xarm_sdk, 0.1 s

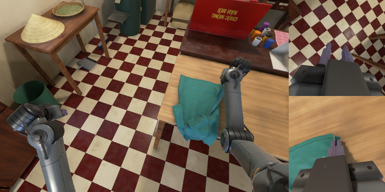R 415 -751 853, 12 -35 -93, -86 -50 7, 3. L 663 138 942, 48 -16 -86, -16 -98 9, 32. Base. Head -32 56. Camera 220 -38 1508, 47 -30 -83, -53 -85 0
right.set_servo_cartesian([415.5, -750.5, 853.2, 175.6, -21.1, -58.3])
right.set_gripper_position(28)
left.set_servo_cartesian([663.5, 138.3, 942.1, 174.1, -29.6, -6.3])
left.set_gripper_position(288)
base.move(0.0, 0.0, 0.0)
head.move(-32.1, 55.9)

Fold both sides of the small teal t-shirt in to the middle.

right.set_servo_cartesian([433.1, -739.9, 856.8, 172.0, -22.5, -54.6])
right.set_gripper_position(54)
left.set_servo_cartesian([663.8, 138.0, 942.3, 174.0, -29.6, -6.3])
